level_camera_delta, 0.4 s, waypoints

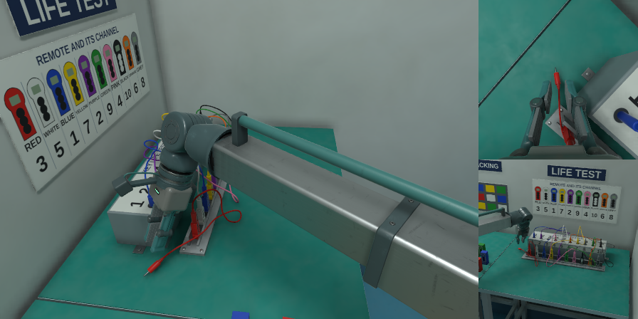R -181 461 448, -36 91 -22, -57 -3 82, 21. Base. Camera 538, -2 53 85, 100 4 0

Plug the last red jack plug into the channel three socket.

R493551490497501524500 B500500500
